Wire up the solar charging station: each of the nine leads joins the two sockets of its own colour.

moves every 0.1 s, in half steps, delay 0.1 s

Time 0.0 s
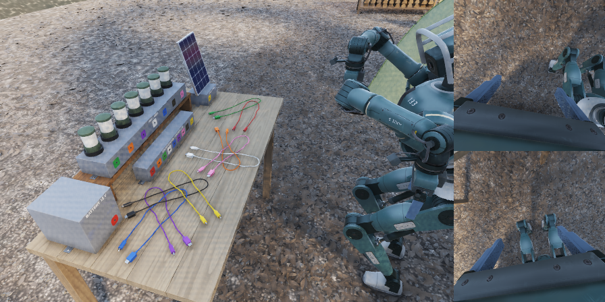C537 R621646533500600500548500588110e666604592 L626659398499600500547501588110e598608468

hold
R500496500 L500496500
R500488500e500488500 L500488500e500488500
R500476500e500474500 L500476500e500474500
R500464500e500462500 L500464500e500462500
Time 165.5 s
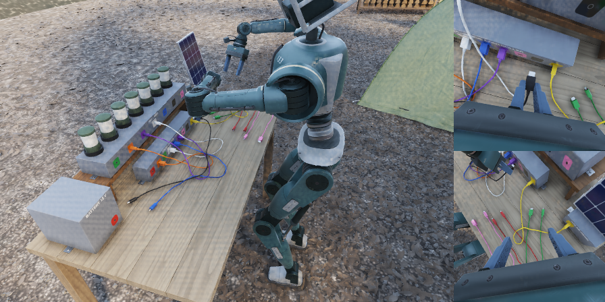C537 R502647614468588466427500569075e594599643 L460680555463592508525501597017e475616477

L488568510500508500500
L487552507500506500500
L485530508
L486514506
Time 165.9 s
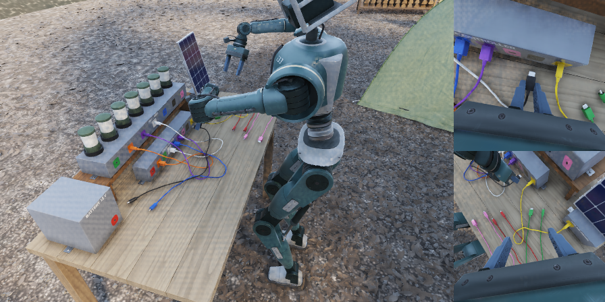C537 R502647614468588466427500569075e594599643 L457691557463592510529501596017e477622479

L487504504
L489500503
hold
L497498501
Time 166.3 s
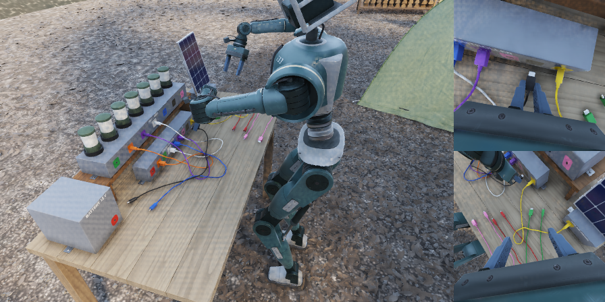C537 R502647614468588466427500569075e594599643 L455692558463592510529501596017e477622480

hold
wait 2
L495500502500502500500
L487498503
L482496504
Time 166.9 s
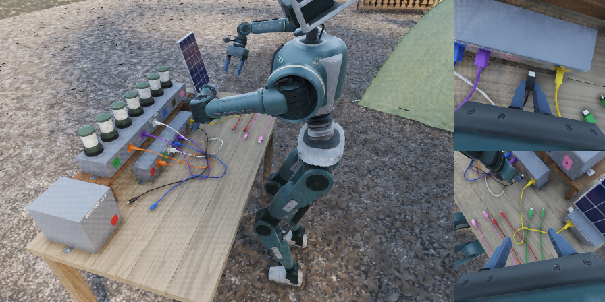C537 R502647614468588466427500569075e594599643 L455692558463592511530501595017e477622480

L478496507
L478498509
L478500509502500501500e502494510
L473500509503500504500
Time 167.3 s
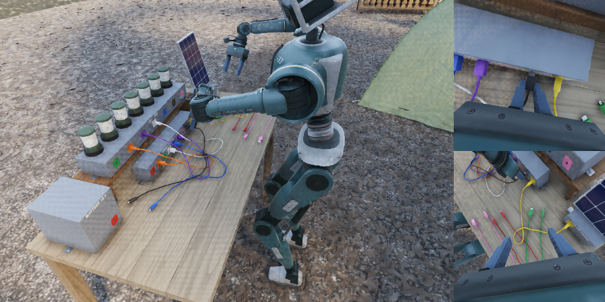C537 R502647614468588466427500569075e594599643 L451691559464593510530501595017e478622482

L463500510504500506500
L463500510503500508500
L465500511
L468498510504500509500
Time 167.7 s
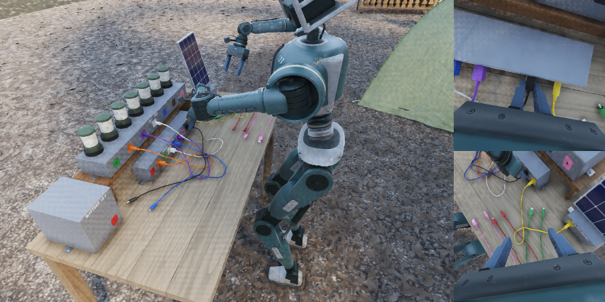C537 R503646614468588466427500569075e594599643 L449691560464593510530501595017e478622483

L468498510
hold
L468498510
hold
L476498508504500506500
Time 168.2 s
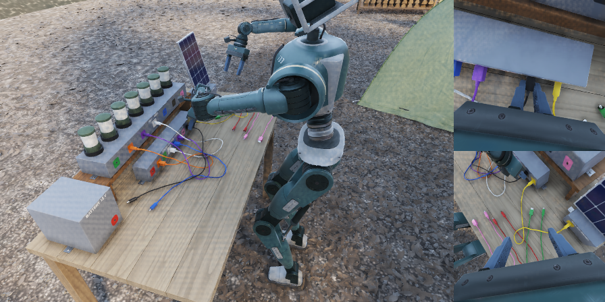C537 R503646614467588466427500569075e594599643 L449692560464593510530501595017e478622483

L487498504504500505500
L495500502504500502500
L503500499502500501500
L504500500
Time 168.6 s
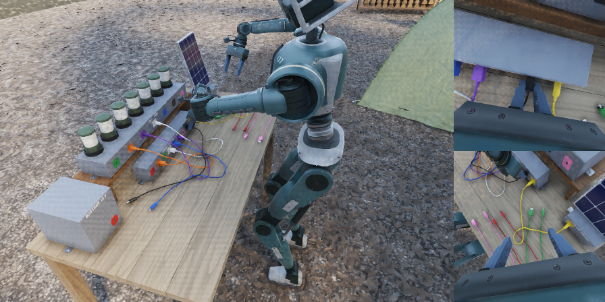C537 R502647614468588466427500569075e594599644 L449692560464592511530501595017e478622482

hold
hold
L497500501
L492500503
L495500502
